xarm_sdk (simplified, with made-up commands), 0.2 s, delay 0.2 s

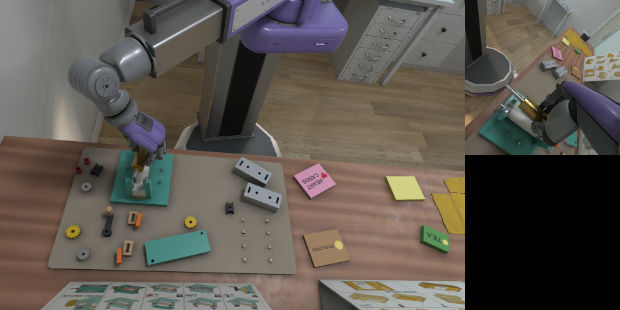R 437 -451 141, -5 -19 -98, 21 96 -20, 21, tips 17 29 122, 20 65 123, 4 64 123, -13 63 119, -27 60 108. Base. Camera 885 -458 766, -52 28 -81, 23 96 18
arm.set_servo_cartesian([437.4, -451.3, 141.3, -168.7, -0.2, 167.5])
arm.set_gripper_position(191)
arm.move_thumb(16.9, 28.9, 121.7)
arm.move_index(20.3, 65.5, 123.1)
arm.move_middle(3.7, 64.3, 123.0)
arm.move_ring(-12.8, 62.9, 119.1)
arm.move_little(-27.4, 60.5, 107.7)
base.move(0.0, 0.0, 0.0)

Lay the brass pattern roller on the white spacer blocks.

arm.set_servo_cartesian([431.2, -456.9, 120.7, -168.2, -0.4, 169.5])
arm.set_gripper_position(56)
arm.move_thumb(18.9, 72.0, 95.7)
arm.move_index(19.8, 36.1, 113.1)
arm.move_middle(5.1, 50.3, 117.0)
arm.move_ring(-11.7, 57.9, 118.2)
arm.move_little(-27.5, 61.1, 107.7)
base.move(0.2, -0.1, 0.0)
